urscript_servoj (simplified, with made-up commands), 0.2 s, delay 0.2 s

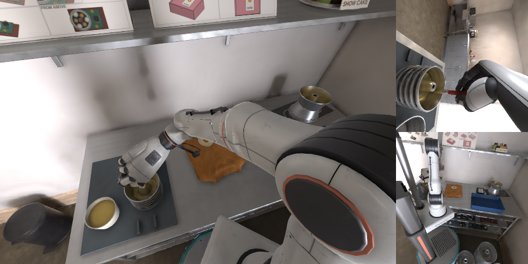R joints -56 12 119 -86 -85 21, 137 531 1099, -16 73 -66, -99 -11 12, 7, tips 21 51 176, 33 79 177, 10 79 179, -14 61 79, -31 59 72. Torso joints 583. Base. Head 26 50. Camera 9 192 1645, 58 28 -77, 44 -90 0
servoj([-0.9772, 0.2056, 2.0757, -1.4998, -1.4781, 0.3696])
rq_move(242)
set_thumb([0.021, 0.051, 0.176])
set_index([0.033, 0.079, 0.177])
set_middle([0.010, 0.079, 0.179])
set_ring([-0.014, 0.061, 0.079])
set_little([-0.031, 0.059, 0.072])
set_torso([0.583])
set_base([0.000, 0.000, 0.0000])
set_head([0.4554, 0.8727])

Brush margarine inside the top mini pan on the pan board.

servoj([-0.9132, 0.2282, 2.0844, -1.5103, -1.5182, 0.3348])
rq_move(254)
set_thumb([0.023, 0.067, 0.171])
set_index([0.030, 0.067, 0.172])
set_middle([0.009, 0.074, 0.177])
set_ring([-0.015, 0.061, 0.079])
set_little([-0.030, 0.059, 0.073])
set_base([0.000, 0.000, 0.0001])
